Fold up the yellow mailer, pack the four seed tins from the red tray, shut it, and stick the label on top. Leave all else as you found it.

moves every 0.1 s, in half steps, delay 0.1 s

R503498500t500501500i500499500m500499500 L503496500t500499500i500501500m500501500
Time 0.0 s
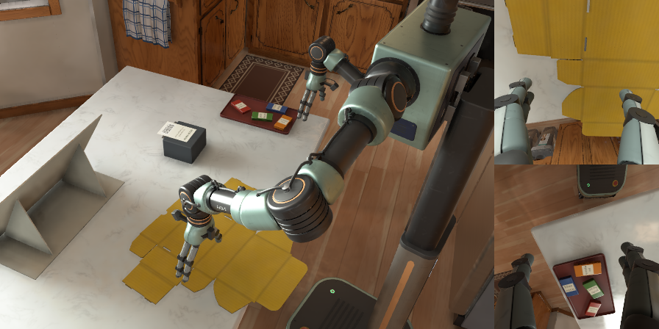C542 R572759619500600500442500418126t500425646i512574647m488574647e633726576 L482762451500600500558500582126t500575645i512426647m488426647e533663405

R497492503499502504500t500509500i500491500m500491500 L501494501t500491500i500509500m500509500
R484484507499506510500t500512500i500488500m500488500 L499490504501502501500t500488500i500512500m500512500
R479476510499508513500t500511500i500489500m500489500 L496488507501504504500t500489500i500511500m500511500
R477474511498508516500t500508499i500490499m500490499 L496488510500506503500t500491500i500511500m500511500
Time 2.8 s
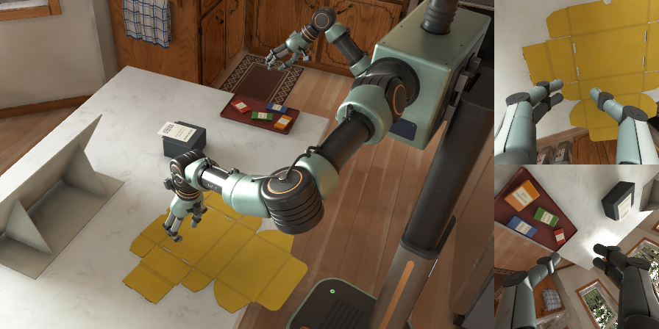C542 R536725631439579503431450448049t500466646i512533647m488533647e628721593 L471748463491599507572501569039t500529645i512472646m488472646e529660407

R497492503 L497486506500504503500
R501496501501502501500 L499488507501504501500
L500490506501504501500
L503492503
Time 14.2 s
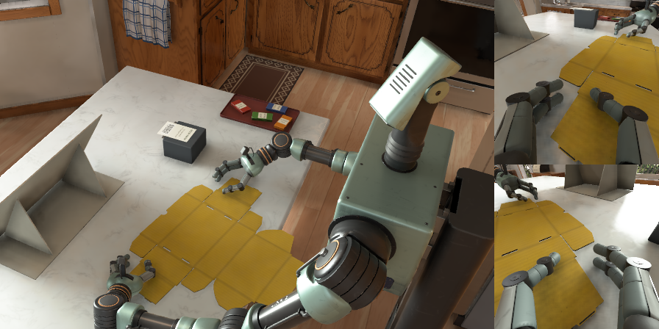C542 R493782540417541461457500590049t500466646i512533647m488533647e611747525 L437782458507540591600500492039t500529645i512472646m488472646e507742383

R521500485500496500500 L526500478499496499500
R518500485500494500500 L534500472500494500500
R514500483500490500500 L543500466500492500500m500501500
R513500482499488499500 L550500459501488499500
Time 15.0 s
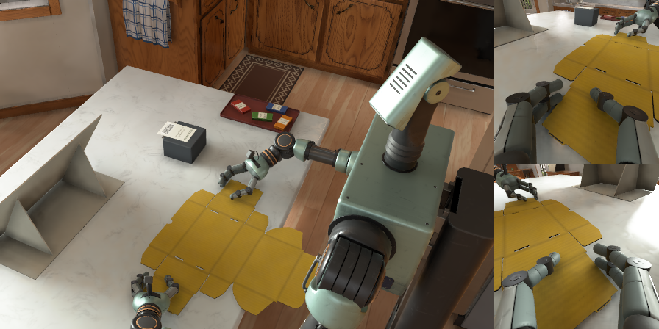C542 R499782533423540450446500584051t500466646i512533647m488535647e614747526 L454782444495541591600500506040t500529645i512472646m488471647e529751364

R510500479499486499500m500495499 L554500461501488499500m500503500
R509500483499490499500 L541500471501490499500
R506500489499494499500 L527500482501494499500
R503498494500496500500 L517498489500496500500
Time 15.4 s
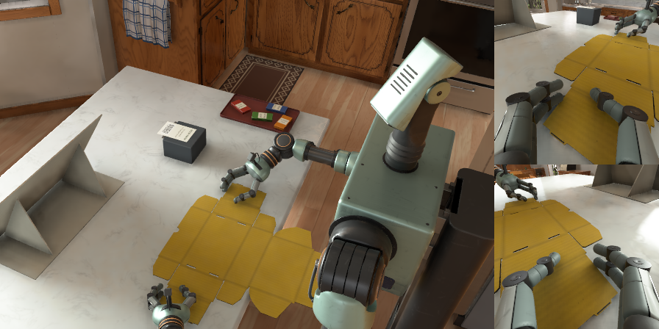C542 R501782529428541444439500579050t500466646i512533647m488533646e613747525 L464782437487541590599500514040t500529645i512472646m488472647e543751351

R496486499 L504486496m500502499
R493476501 L493476501
R493478501m500500501 L493480501m500499499
Rm500502501 Lm500498500
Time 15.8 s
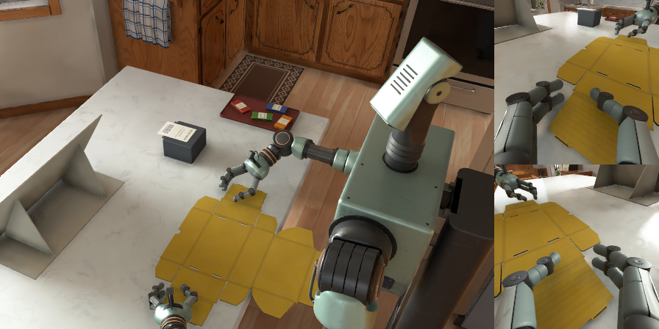C542 R500779529429541443438500578048t500466646i512533647m488531646e612747526 L464779436486541590599500515039t500529645i512472646m488474646e544750349

hold
hold
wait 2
R501500501 L501498499
hold
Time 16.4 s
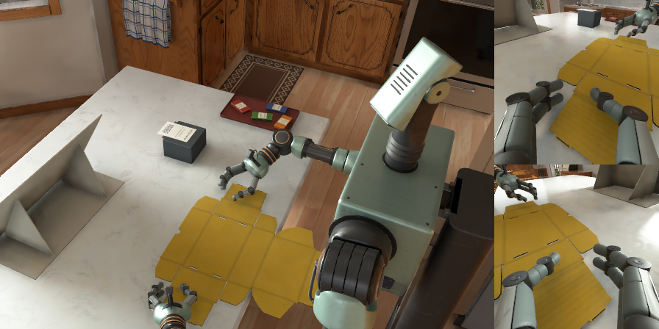C542 R500779529429541443438500578049t500466646i512533647m488532647e612747526 L464779436486541590599500515039t500529645i512472646m488472646e543750348

R503498500
hold
hold
R544480485497492489500 L487472501504494479500t500505500i500495500m500495500
R585464469493486476500 L470450507506488458500t500510500i500490500m500490500
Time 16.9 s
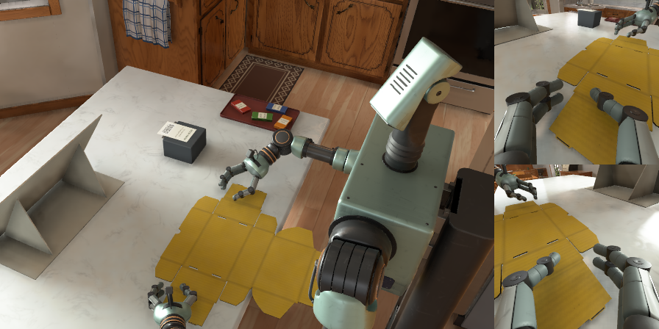C542 R500779529429541443438500578049t500466646i512533647m488532647e612746526 L464779436486541590599500515039t500529645i512472646m488472646e543750348

R599460453489492463500 L457456517507486448500
R594464438483502455500 L452478528509484443500
R580470427479514450500 L450490538510486439500
R568474418476520450500 L450492546509488438500
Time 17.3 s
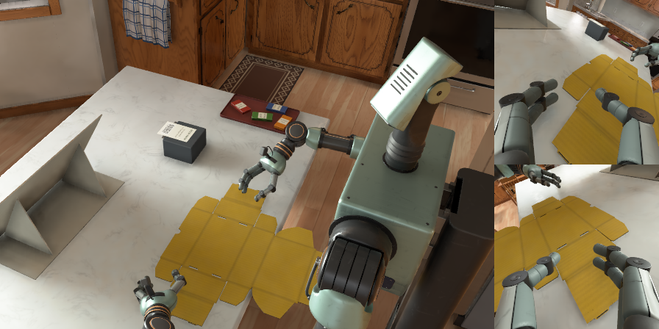C542 R521771518444553436439525575049t500466646i512533647m488533647e632735535 L455771441492540592588460525058t500538645i512463646m488463646e530750357

R560478410473526453500 L456492555509490438500
R556480406472530457500 L463492562510494439500
R552480399469534460500 L473490572510498439500
R547482397471534464500 L483488579507502442500
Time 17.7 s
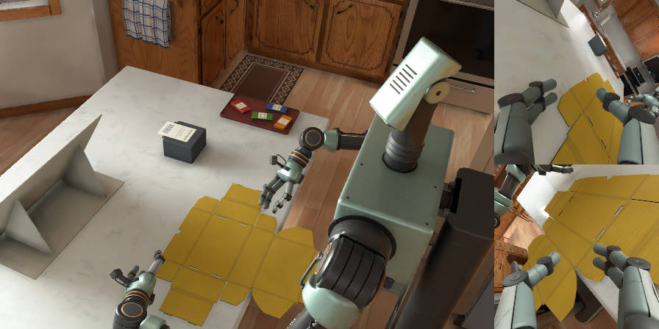C542 R531768501449558436464553577049t500466646i512533647m488533647e641730534 L446770451503535594564427525059t500539645i512462646m488463646e520749370

R542494403476530473500 L494494574509506455500
R537508407482526479500 L501502566510508468500
R532520415487516484500 L507508552510508476500
R527530422494502489500 L505504540509506483500
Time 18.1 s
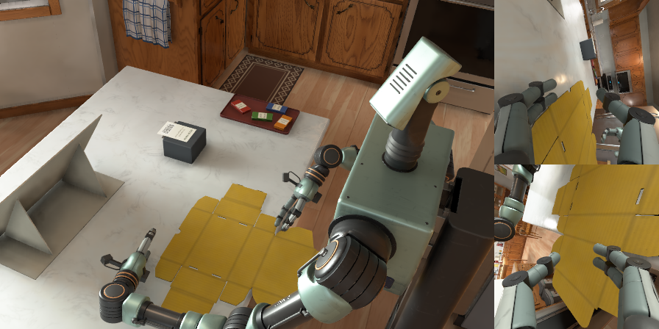C542 R540767481447558438494570571049t500466646i512533647m488533647e650736513 L445769467517525595536408517059t500539645i512462646m488463646e509743386

R522532437497492494500 L504502524504504490500
R516524453499490496500 L503500511501502496500
R510512473500492497500 L501500501
hold
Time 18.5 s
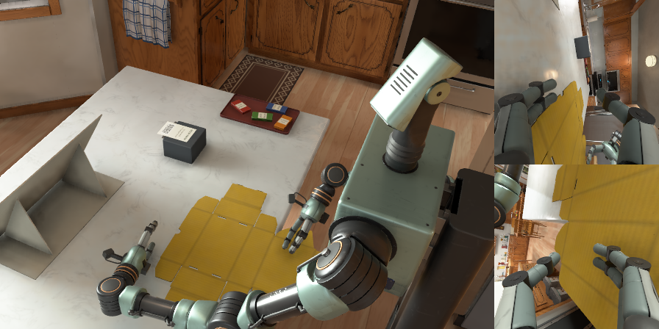C542 R544773468451559435497573568049t500466646i512533647m488533647e649742481 L445770473522519596528405512059t500539645i512462646m488463646e505739392

hold
R501500501
hold
R504504504
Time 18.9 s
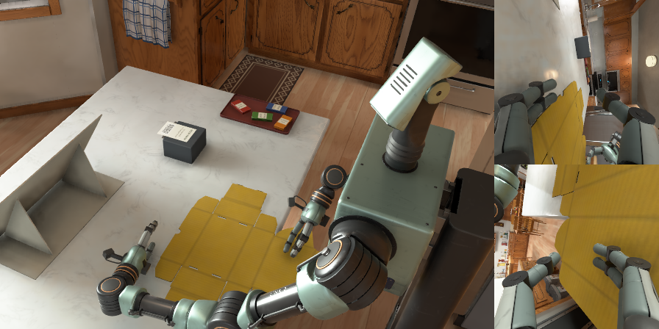C542 R545773466452559435496573568049t500466646i512533647m488533647e647742478 L446770473522519596528405513059t500539645i512462646m488463646e505739392

R507514513500498500500 L501498501
R508522514 L501498504
R506524509
R504522501 L501498504500498500500
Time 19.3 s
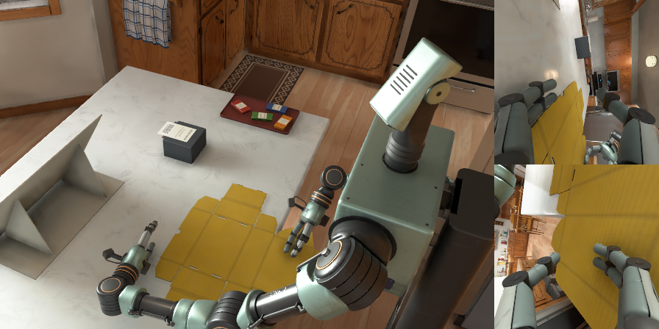C542 R546776468453559434495573568049t500466646i512533647m488533647e649742483 L445770474522519596528405513059t500539645i512462646m488463646e505739392

R501520499
R501518499 L501498501
R500516500
R500512500m500502500 L503498503
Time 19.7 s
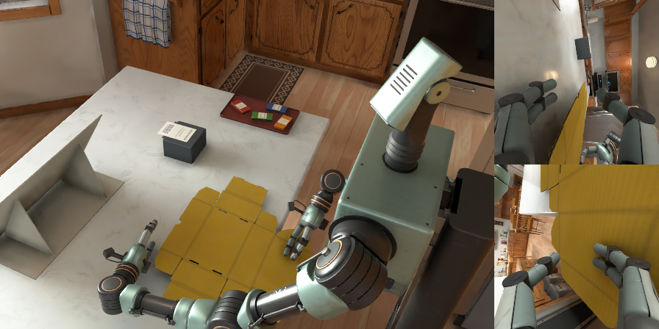C542 R546781469453559434495573568049t500466646i512533647m488532647e649742483 L445770474522519596527405513059t500539645i512462646m488463646e505739392

Rm500502499
Rm500501500
hold
hold
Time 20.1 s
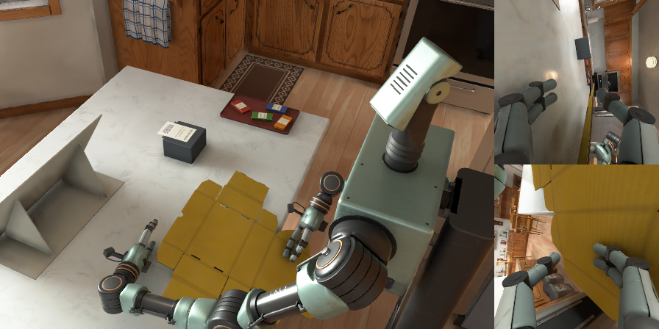C542 R546782469453559434496573568050t500466646i512532647m488533647e648742482 L445770475522519596527405513059t500539645i512462646m488463646e505739393

Ri500501500 L514496494
L530496490
L538498485
L538498485
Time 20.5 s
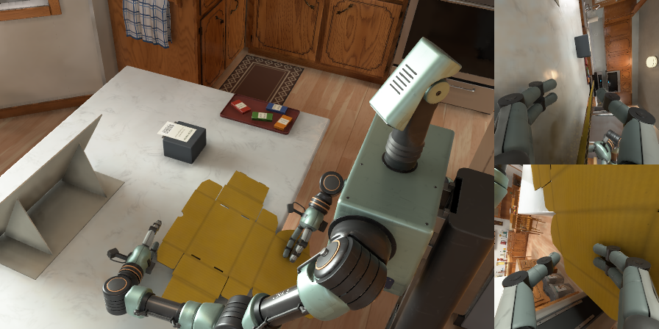C542 R546782469453559434496573568050t500466646i512533647m488533647e648742482 L450770473521519596527405513059t500539645i512462646m488463646e511744390

L537498486
R501496499i500501500 L531498489
R501478499 L523498492
R499458501 L514498494
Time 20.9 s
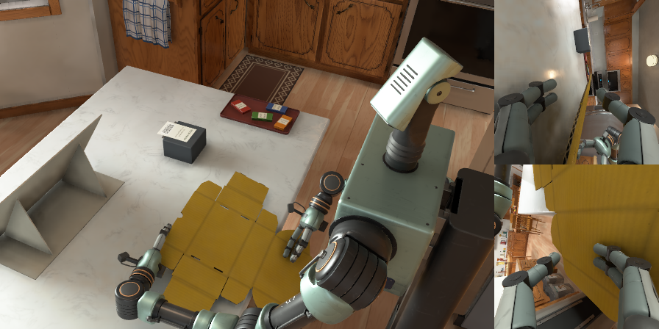C542 R546782469453559434496573568050t500466646i512533647m488533647e648742482 L456770471521519596528405513059t500539645i512462646m488463646e516747387

R482446510499500496500
R459444518499498490500
R433462529499498484500
R415482536499498482500
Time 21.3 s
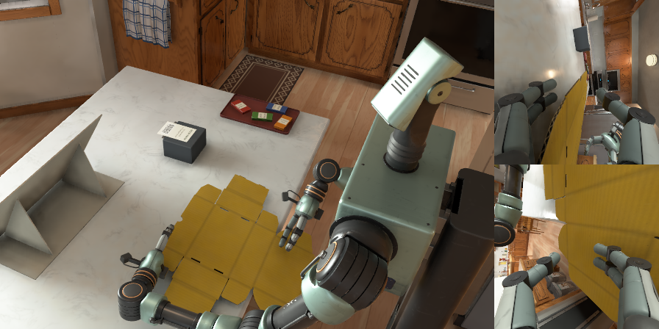C542 R538771473458561434500573568050t500466646i512533647m488533647e637749488 L457770470521519596527405513059t500539645i512462646m488463646e518748386

R409492539499498479500
R408492540499498476500
R409492539500498477500 L504498499
R409492539499498479500
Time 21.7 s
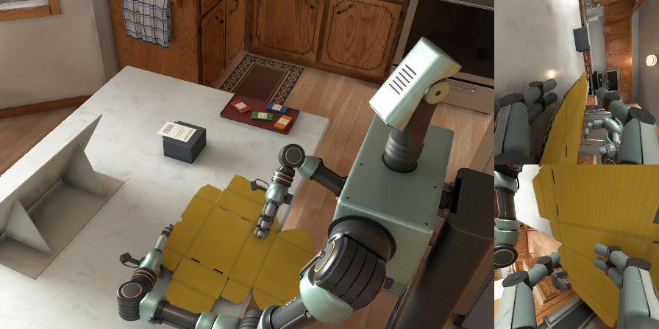C542 R521770480468566432510574567050t500466646i512533647m488533647e614756491 L457770470521519596527405513059t500539645i512462646m488463646e518748386

R411492540499498479500
R416496538500498480500
R449514522501498487500
R483534508
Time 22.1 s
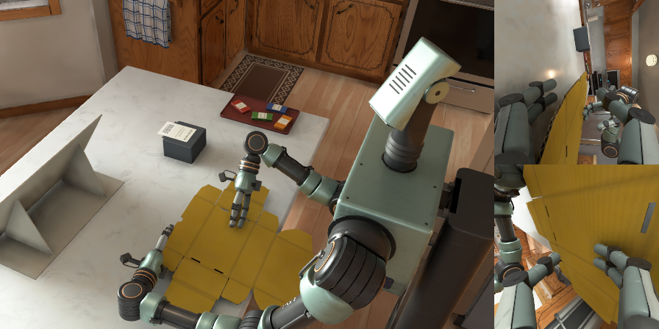C542 R502769488479569431519572566050t500466646i512533647m488533647e586755498 L457770471522519596527405513059t500539645i512462646m488463646e518748386

R503544500
R507542499
R504538499i500501500
R504536499i500503501
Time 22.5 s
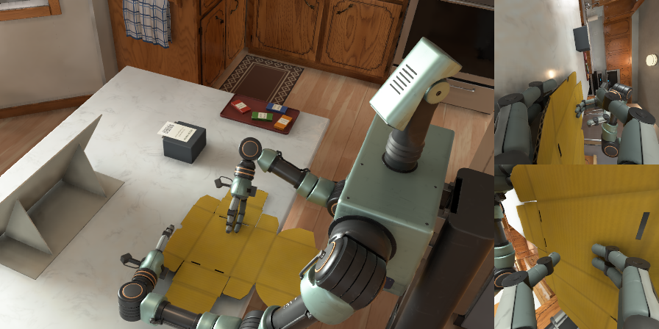C542 R502777489480570431519572567046t500466646i512529646m488529646e584754497 L457770470522519596527405513061t500539645i512462646m488459646e518748386

R501528496i500507502m500507502
Ri500511503m500511503 Lm500507500
Ri500514503m500514503 Lm500509500
Ri500516503m500516503 Lm500510500
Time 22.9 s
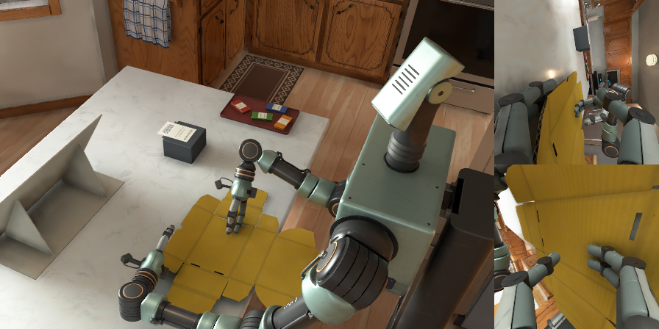C542 R502779490480571433519570568040t500466646i512523645m488523645e584754497 L457770470522519596528405513062t500539645i512462646m488456646e518748386

Ri500518503m500518503 Lm500512500
Ri500520503m500520503 Lm500513500
Ri500522503m500521503 Lm500513500
Ri500523503m500523503 Lm500513499
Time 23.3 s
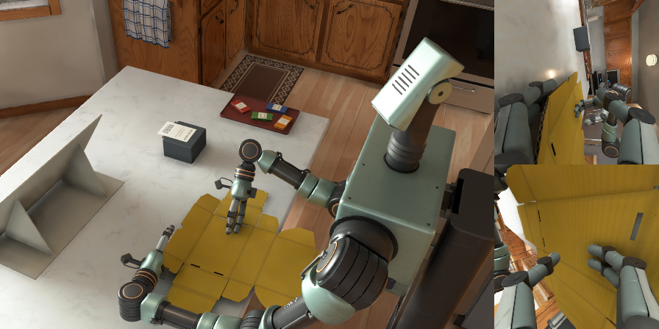C542 R502779489480571433520570568042t500466646i512525645m488525645e584754497 L457770470522519596527405513061t500539645i512462646m488458647e518748386

R503522494i500524503m500524503 Lm500513499
Ri500524503m500524503 Lm500513499
Ri500525502m500525502 Lm500513499
Ri500525501m500525501 Lm500513498
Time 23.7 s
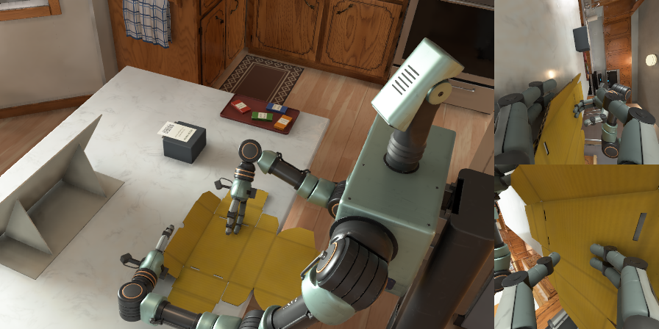C542 R502779489479571433520571568045t500466646i512528646m488528646e584754497 L457770470522519596528405513060t500539645i512462646m488461647e518748386

Ri500526501m500526501
Ri500526501m500526501
Ri500527501m500527501
Rm500527501 Lt500499500i500501500m500509499
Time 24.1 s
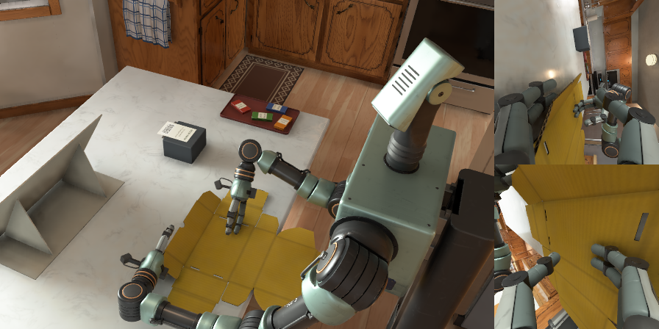C542 R502778489479571432519571568046t500466646i512530646m488529646e584754497 L457770470522519596528405513058t500539645i512462646m488463647e518748386

Ri500528501m500528501 L506494497501504510500t500495500i500505500m500502500
L516488490504510521500m500501500
Ri500529500m500529500 L521484487507514533500t500495500i500505500m500501500
Rm500530500 L527484487508518537500t500495500i500505500m500500499
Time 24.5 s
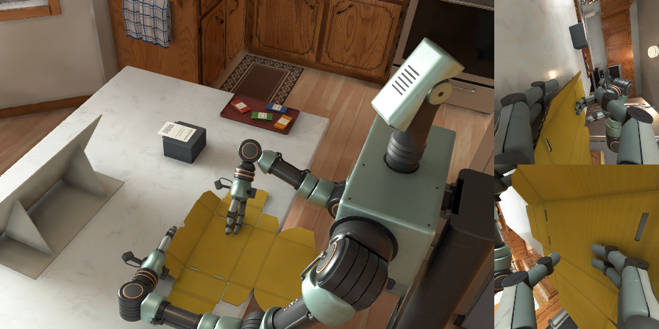C542 R502778489479570432519571568047t500466646i512530646m488530646e584754497 L459768469524519595538408509055t500535645i512466646m488459647e518748385

Ri500530500 L530486487510520541500t500495500i500505500m500500499
Ri500530500m500530500 L533488485508524542500t500499500i500501500
Ri500530500m500531500 L537490483510522544500t500494498i500504499m500509499
Ri500530500 L540494483510518544500t500485496i500510498m500519499
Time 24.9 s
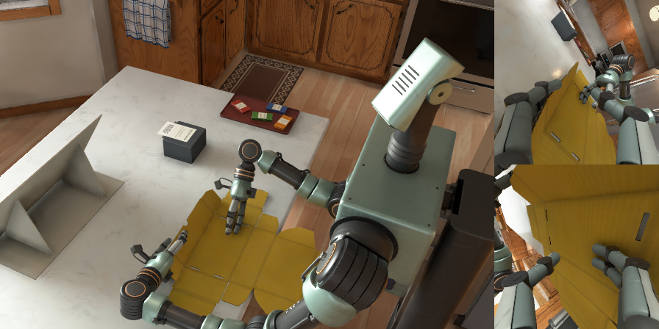C542 R501778488479570432519571568048t500466646i512531646m488531646e584754497 L465765466532521592564424495052t500531645i512470646m488452647e520749384

Ri500531500m500531500 L543498483511516545500t500477492i500518495m500527497
Rm500532500 L545502483511514545500
L545506483508510537500t500511504i500494502m500508500
Ri500532499m500532499 L544508485507508530500m500508501
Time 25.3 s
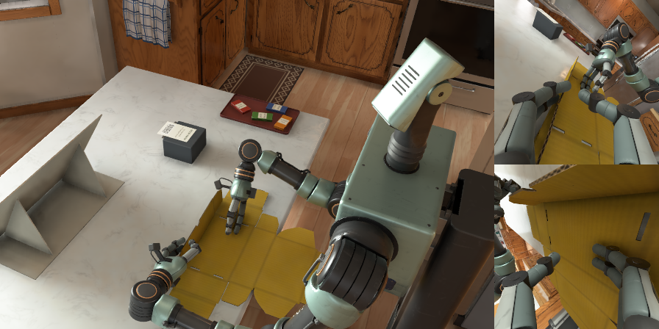C542 R501778488479570432519571568048t500466646i512531646m488531646e584754497 L474765463534523591584449482016t500510638i512485642m488468646e526752380

Rm500533499 L540512486504508524500
L535518488504506521500m500510500
L531520489503506517500t500502500m500511499
Ri500531499 L528522492501506516500m500512498
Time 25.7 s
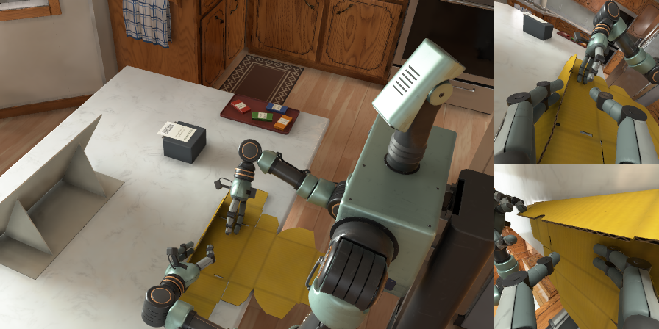C542 R501778488479570432519571568049t500466646i512533646m488532646e584754497 L482767459534526591591466476042t500529646i512473647m488467648e534754376

Rm500532499 L520518494500504511500m500511498
L510514499500502506500m500511497
L496502504497500494500
L479490510496496482500
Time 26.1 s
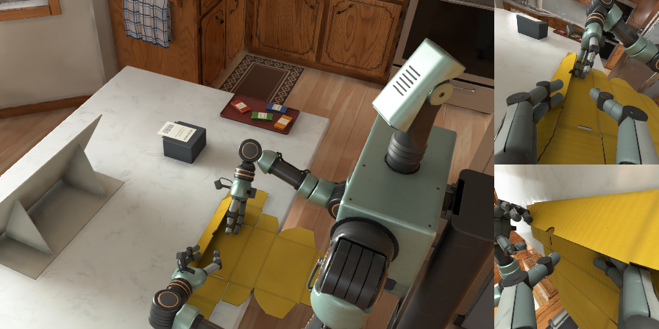C542 R501778488479570432519571568050t500466646i512533647m488533646e584754497 L485769458534527590593474473039t500529645i512472647m488472647e538755374

L460482517493492470500
L445482524492490463500
L438488525489488455500m500503499
L438496525483486446500m500501500
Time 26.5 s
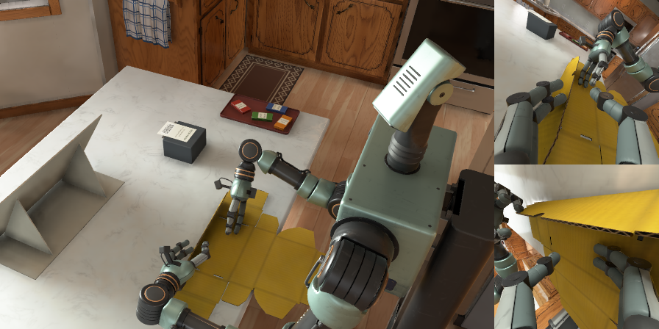C542 R501778488479570432519571568050t500466646i512533647m488533646e584754497 L476765462534523591586453480037t500529645i512472647m488478645e530753378

Rm500533499 L445504524482484445500m500499500
L453508521486482452500m500497501
L470510515490486467500m500496501
Lm500495501
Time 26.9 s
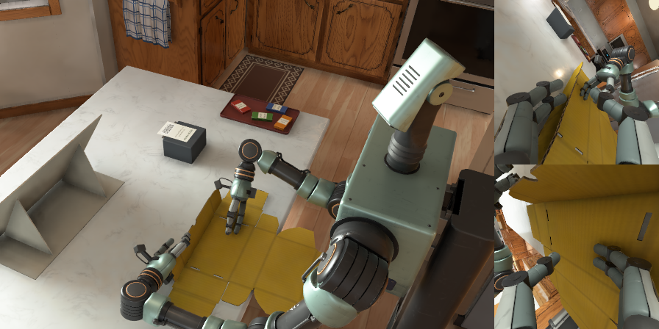C542 R501778488479570432519571568050t500466646i512533647m488533646e584754497 L465766466532521592564423495037t500529645i512472647m488477646e521749383

hold
hold
hold
Lm500499500
hold
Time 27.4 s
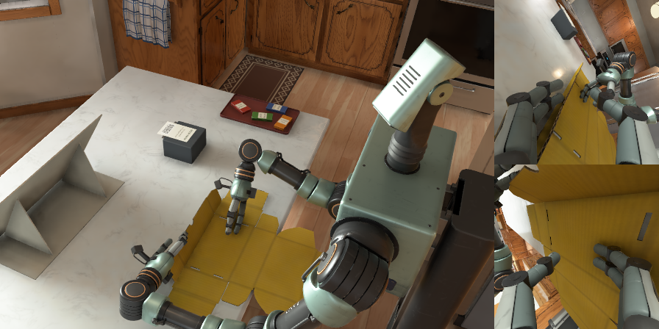C542 R501778488479570432519571568050t500466646i512533647m488533646e584754497 L465766466532521592562422496039t500529645i512472647m488473646e520749384

L496502507
hold
hold
hold
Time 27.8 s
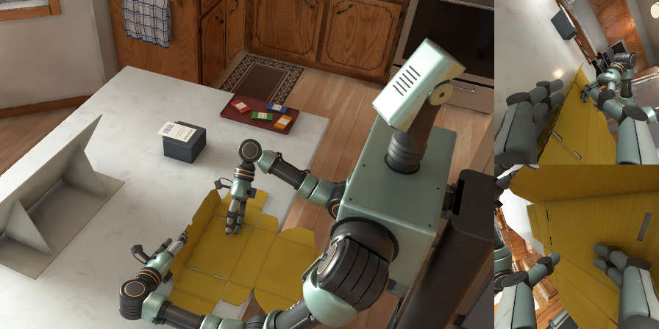C542 R501778488479570432519571568050t500466646i512533647m488533646e584754497 L465766467532521593562422496039t500529645i512472647m488472646e520749384

Ri500530500 L479498465
L461492423
L455480392
L464470387503500503500
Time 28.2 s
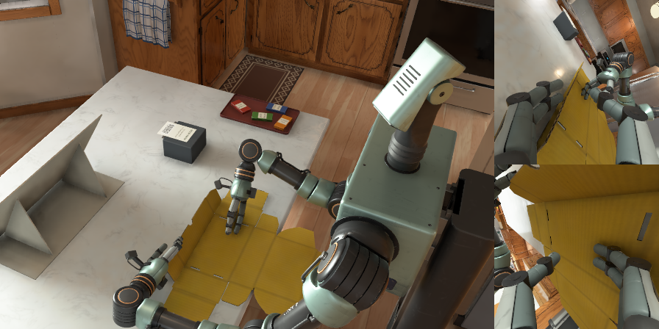C542 R501778488479570432519571568050t500466646i512533647m488533647e584754497 L460765456532521593562422497039t500529645i512472647m488472646e515747375

L488468402507504521500
Rm500532499 L515476435514506543500
L536494456519510554500
L545510464521512558500
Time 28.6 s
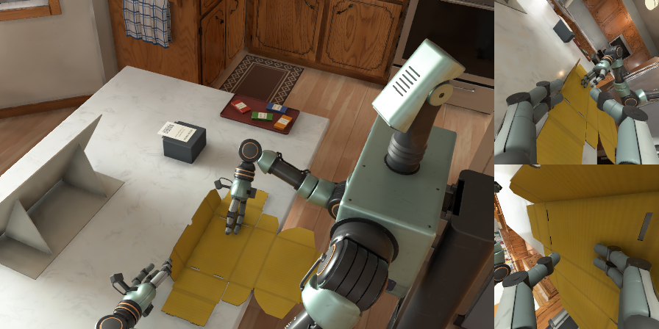C542 R501777488479571432519571568050t500466646i512534647m488533647e584754497 L458759438530521593573433491039t500529645i512472647m488472646e516745362

L550520471519512560500
L553524473521512561500
Ri500529499 L558526476521514561500
L558526479521516561500
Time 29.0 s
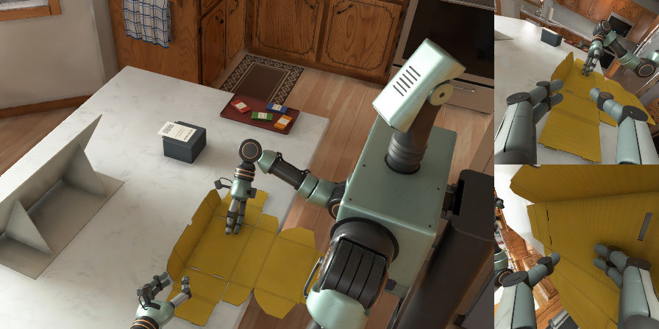C542 R501777488479570432519571568050t500466646i512534647m488533647e584754497 L469763430529520594593473477039t500529645i512472647m488472646e526746350

L561526482519516560500
Ri500528500 L562524483521514558500
L565522483522514560500
L567522485522514562500
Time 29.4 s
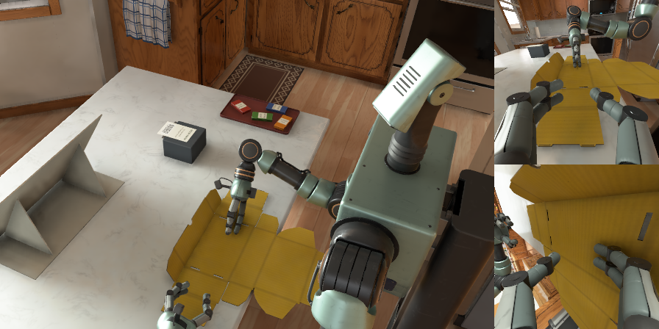C542 R501777488479570432519571568050t500466646i512534647m488533647e584754497 L482768425531519593592518466039t500529645i512472647m488472646e536745341

L568522486524514561500
L568522489522514557500
L569522491522514560500
Rm500531500 L569520491524512561500
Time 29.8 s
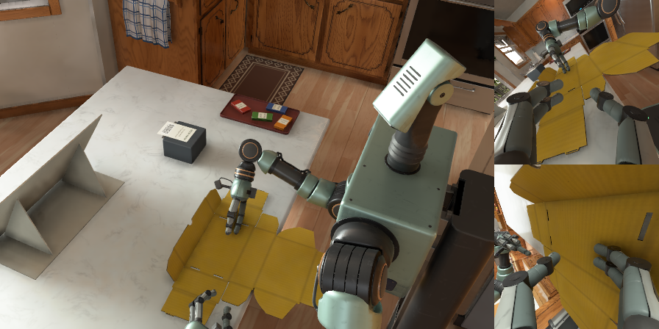C542 R501777488479570432519571568050t500466646i512534647m488533647e584754497 L497772421532516593571561465039t500529645i512472647m488472646e547743334

Ri500527500 L571522492525512560500
L574526498525512560500
Rm500531499 L572538510522510554500
L571548526518510547500
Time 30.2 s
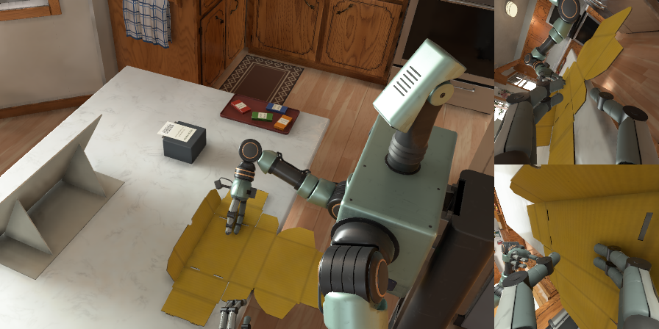C542 R501777488479570432519571568050t500466646i512534647m488533647e584754497 L512777419533513593534590475039t500529645i512472647m488472646e558740330

L558536558511506528500
Ri500526499m500530499 L542512588504504510500
L532500598
L525494591497500497500
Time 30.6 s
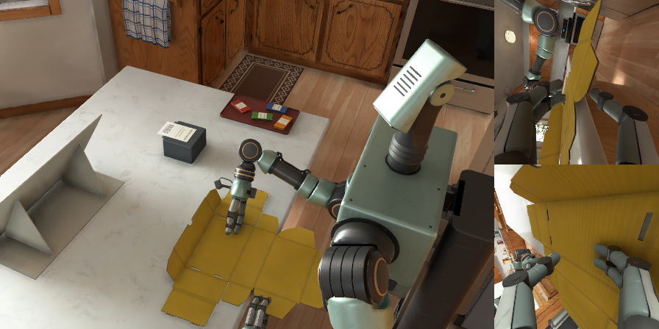C542 R501777488479570432519571568050t500466646i512534647m488533647e584754497 L525784429534512593512598483039t500529645i512472647m488472646e570746343

L512480567493498487500
Ri500526500 L500464542489498477500
L486458523483496466500
L474456517482494456500
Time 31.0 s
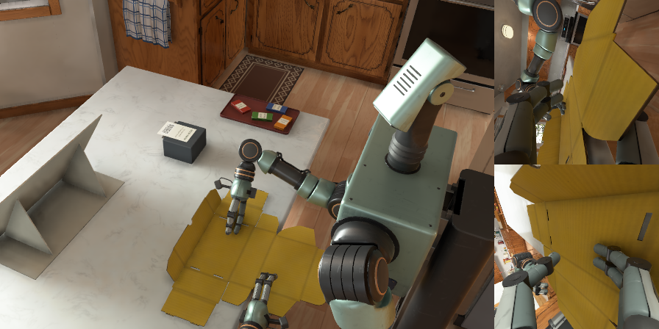C542 R501778488479570432519571568050t500466646i512533647m488533647e584754497 L529780443534513593520596479040t500529645i512472647m488472646e577750356

L465456515479492450500
Ri500525500 L459458518478492446500
L455464519476490445500t500497500
L452468519476490445500
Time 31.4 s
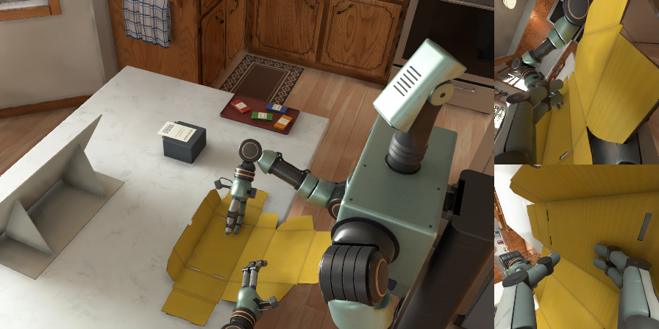C542 R501778488479570432519571568050t500466646i512533647m488533647e584754497 L523771445535515593552579468042t500532646i512472647m488472646e573751356

L448476521476490445500t500495499
L443484522473490445500
L443496522471488447500t500494499
L448504521469486452500t500494499
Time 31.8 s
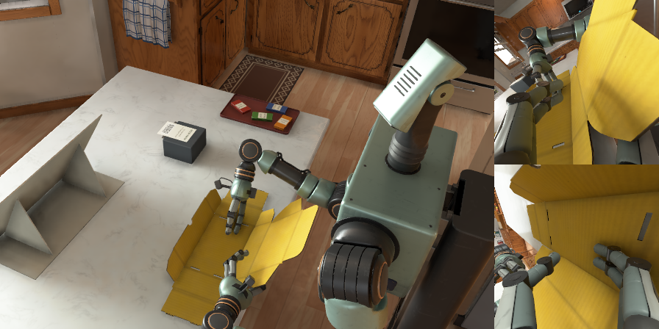C542 R501778488479570432519571568050t500466646i512533647m488533647e584754497 L513765449535518592580545461042t500532646i512472647m488472646e563754360

L452510519469486455500t500494499
L455514517469486457500t500494499
L459516515471486459500t500493499
L465520512473486462500
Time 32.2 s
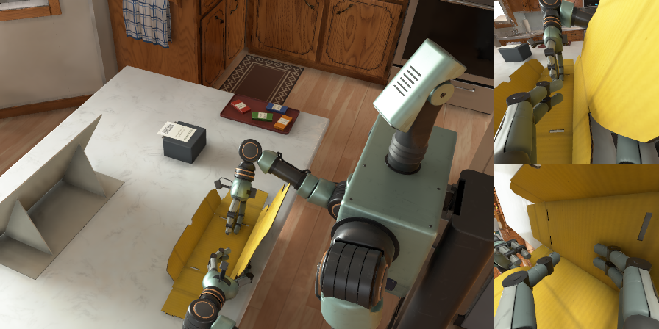C542 R501778488479570432519571568050t500466646i512533647m488533647e584754497 L504767452533527590593508463041t500531646i512472647m488472646e555755365

Ri500524500 L469522511475486466500
L474522508476486470500
L483516506485492482500
hold
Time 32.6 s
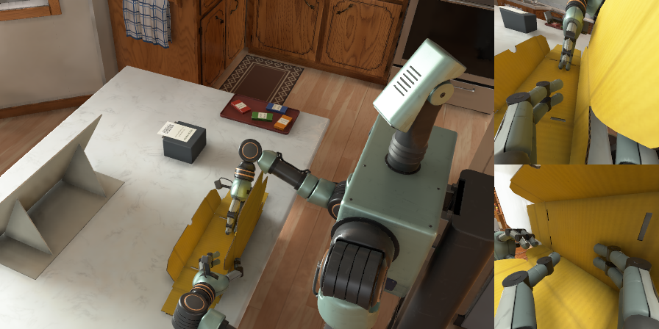C542 R501778488479570432519571568050t500466646i512533647m488533647e584754497 L498770454532535588594478474039t500529646i512472647m488472646e550756369

L496506504499498499500t500495498
Lt500496498
L497504503
Lt500498500i500504500m500504500
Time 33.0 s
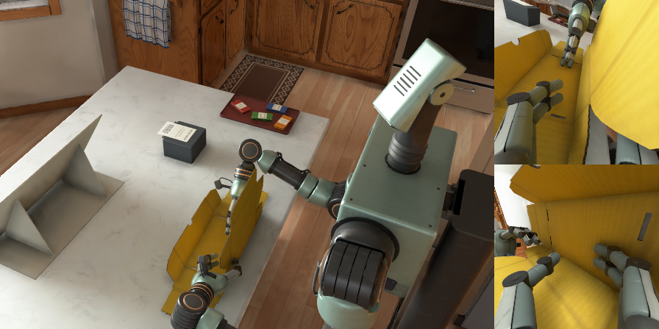C542 R501778488479570432519571568050t500466646i512533647m488533647e584754497 L498771454532535588594474476038t500528645i512472647m488472646e550756369

L494510503t500500501i500512500m500512500
L497516503t500501500
L500518503t500499500i500507500m500508500
L503518503t500492498i500500499m500500499
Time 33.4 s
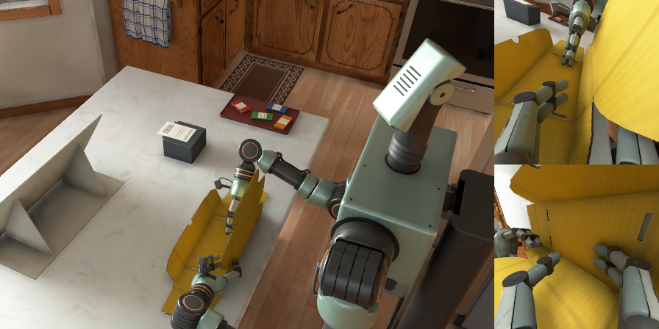C542 R501778488479570432519571568050t500466646i512533647m488533647e584754497 L498773454532535588594474476032t500531646i512482647m488482647e550756369

L503518503t500482495i500505497m500504497
Ri500523500 L503518503t500473490i500511494m500511494
L501518501t500474490i500513494m500512494
L501518501t500478491i500513495m500513495
